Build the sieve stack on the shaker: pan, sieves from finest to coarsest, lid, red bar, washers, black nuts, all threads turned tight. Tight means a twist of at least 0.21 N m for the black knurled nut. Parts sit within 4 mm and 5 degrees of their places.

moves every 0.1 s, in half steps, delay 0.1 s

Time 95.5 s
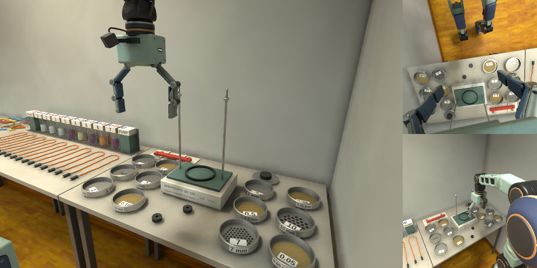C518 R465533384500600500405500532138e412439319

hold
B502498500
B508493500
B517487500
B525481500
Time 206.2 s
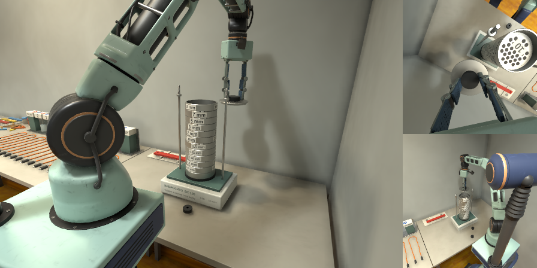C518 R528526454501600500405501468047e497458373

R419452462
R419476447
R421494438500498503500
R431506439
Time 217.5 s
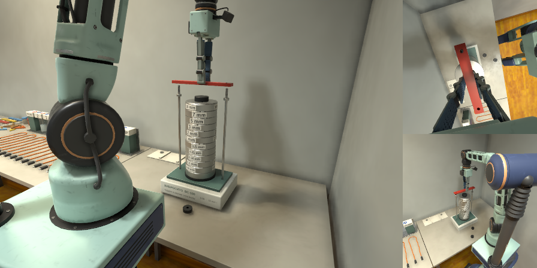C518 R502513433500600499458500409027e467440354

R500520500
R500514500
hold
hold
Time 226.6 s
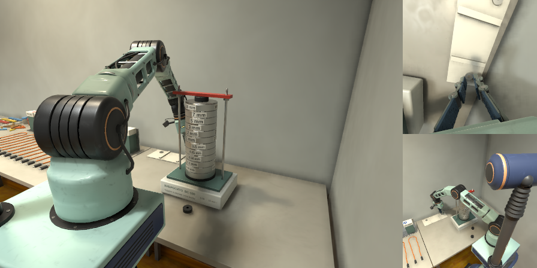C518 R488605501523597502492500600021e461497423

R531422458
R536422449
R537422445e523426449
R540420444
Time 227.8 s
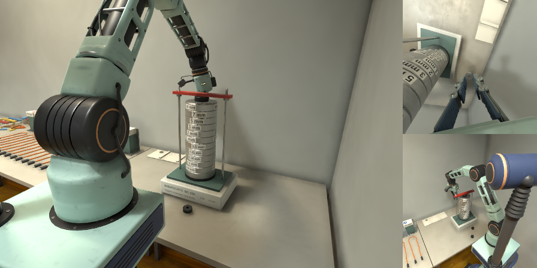C518 R511554467523597503491499600021e468455389

R537422442
R537422442
R538424440
R536424439
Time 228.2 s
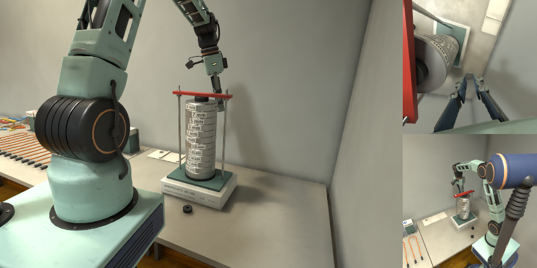C518 R519537454522597503491499600021e468447376

R533426436
R529428433
R521438429
R513450429
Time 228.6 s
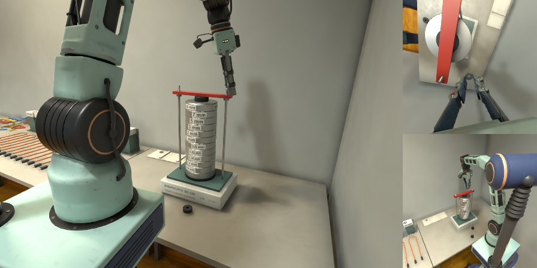C518 R526521440522597503491499600021e466443364

R505466441
R500480457
R498492480
R500500494
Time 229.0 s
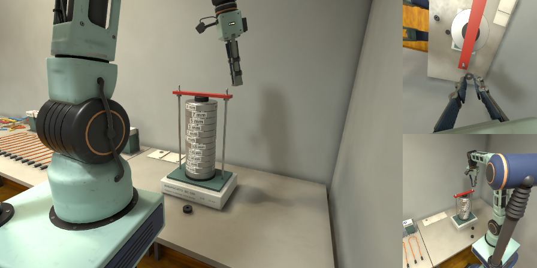C518 R527512427522597503491499600021e462440354

hold
hold
hold
hold
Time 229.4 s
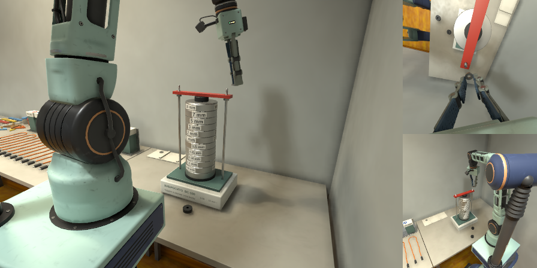C518 R527512426522597502491500600021e461440354

hold
R489500498
R477502496
R474502496
R479504497
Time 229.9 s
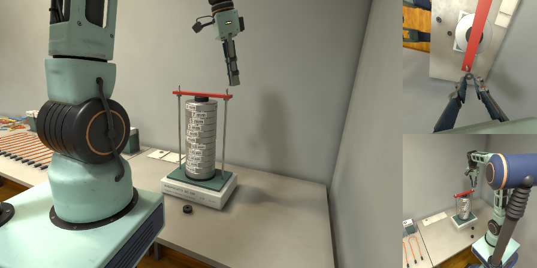C518 R524513426523597502491500600021e460439353

R486506498
R490506499
R496512499
R498518499
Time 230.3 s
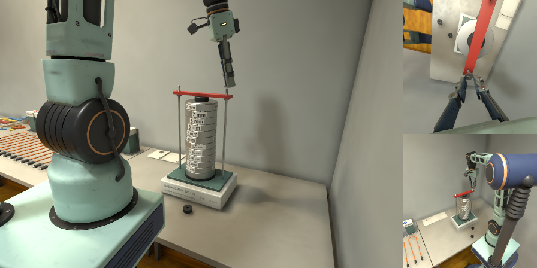C518 R521514425522597502491500600021e459439351

R500512500
R500504500
hold
hold
R500510500
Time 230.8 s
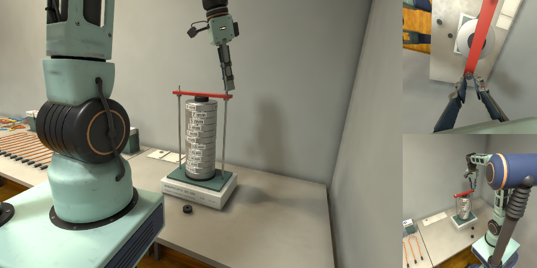C518 R521516425522597502491500600021e459439351

R500520500
R500518500
R500510500500502500515
R500504500
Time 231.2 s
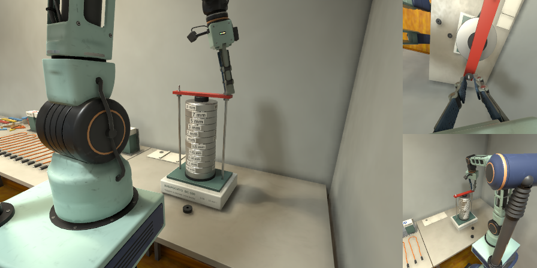C518 R521520425522597502491500600021e459439351

R500502500500500500500
hold
R500496500
R500480500
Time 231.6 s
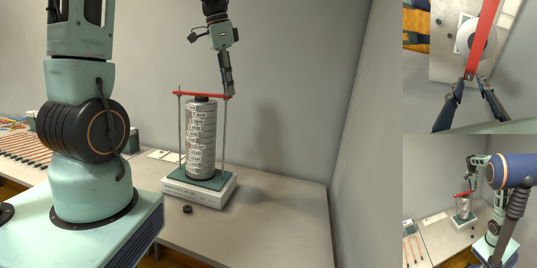C518 R521520425522597502492500600036e459439351

R499462502
R495456509500496500500
R487462521500492500500
R475478544500484500500
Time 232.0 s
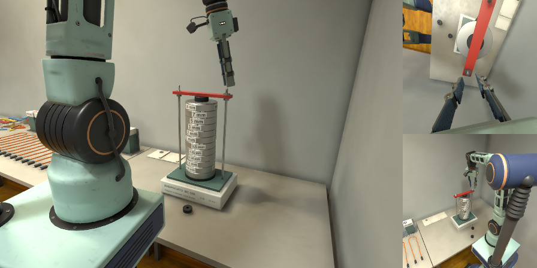C518 R520512427522597503490500599036e459439351

R463496565500476500500
R454514582500470500500
R451526587500468500500
R450538586500466500500
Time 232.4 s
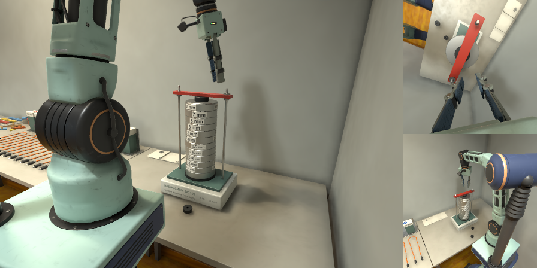C518 R512512442521597506471500596036e460440357

R454546582500468500500
R454554579503468500500
R453560573503468500500
R450564568502468501500
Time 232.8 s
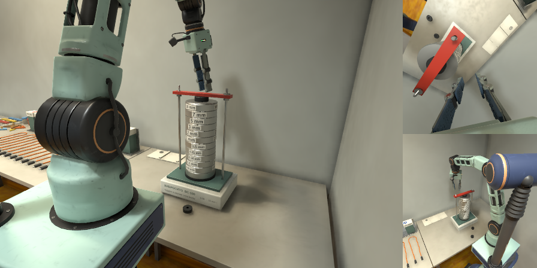C518 R502523460519597511449500586036e462443368

R450566568502468501500
R448568564502468501500
R447568562501468498500
R445568561501470498500
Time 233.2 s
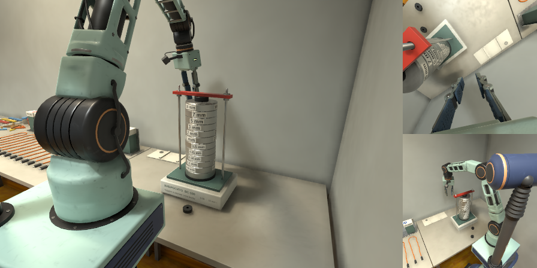C518 R490538474516598515429500571036e464448379

R446570559502470501500
R449570559502468501500
R449570559502468501500
R446570559502470501500
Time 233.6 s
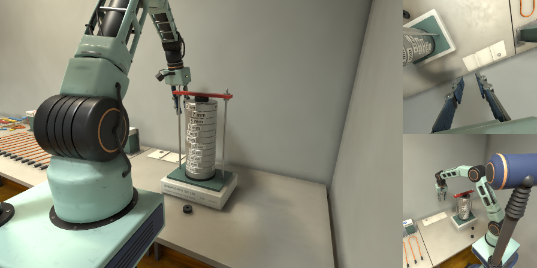C518 R479553488512598519414500552036e464455391

R448570558503470500500
R449572559501468498500e506554555
R449572559502468501500
R451572558502470501500
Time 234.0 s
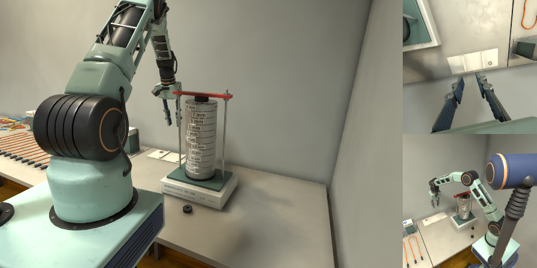C518 R467568501507598521405501530036e464467404

R449572556503470500500
R446572557503470500500
R451574558500470500500
R453576555500472500500
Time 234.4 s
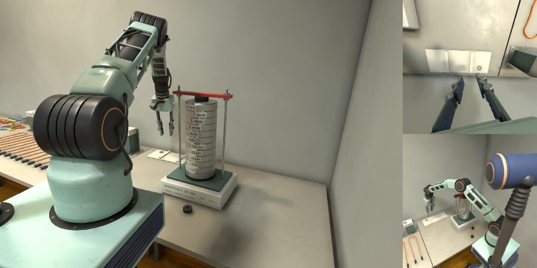C518 R456584514502598522400500508036e463482416

R461576546502476501500
R475566529503484500500
R488554514503492500500
R496532505
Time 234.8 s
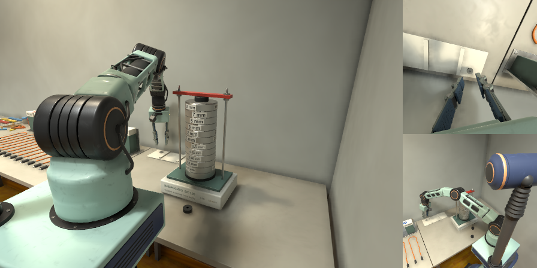C518 R449600522499598522400500492036e459502425

R502514501
R503504500
hold
hold
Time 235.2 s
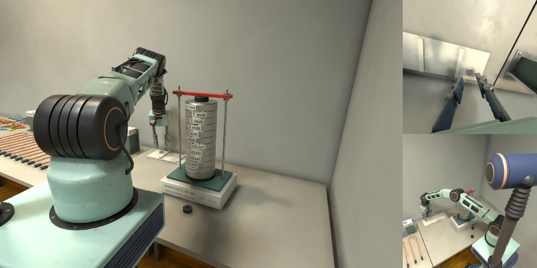C518 R448603523498597522400500492036e459505426

hold
R499502502500506500497
R497504503500512500500
R496508505500520500500
R499510504500524500500
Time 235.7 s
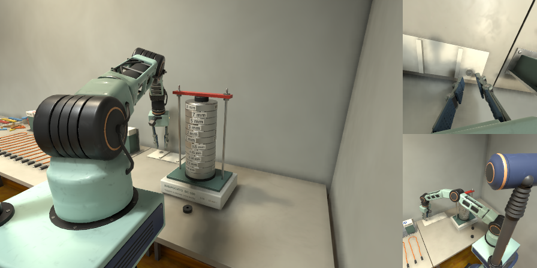C518 R448604523499597522400500496033e458505426

R499514504500524500500
R499518504500520500500
R500520503500512500500
R499518502
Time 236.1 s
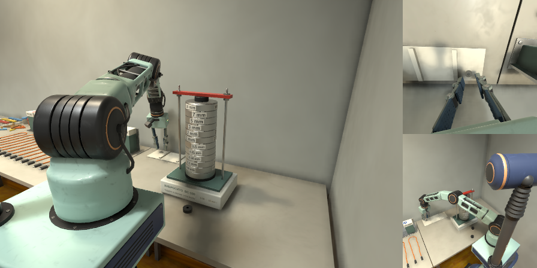C518 R448607524503597522401500514033e455508427

R500516500
R500514500
R500508500
hold
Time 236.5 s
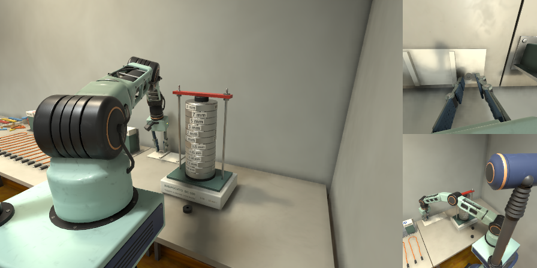C518 R448610524503597522401500515033e454511427

hold
R500502500
R500500500500500500490
R500500500500500500490
R499500502500500500478
hold
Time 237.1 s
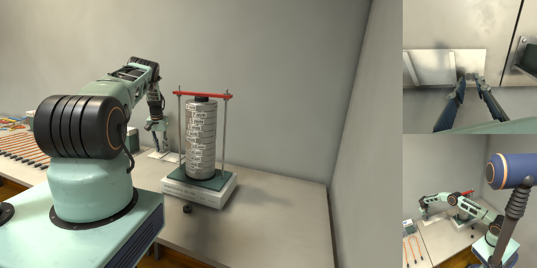C518 R448610524503598522401500515023e454511427

R500500500
hold
hold
hold
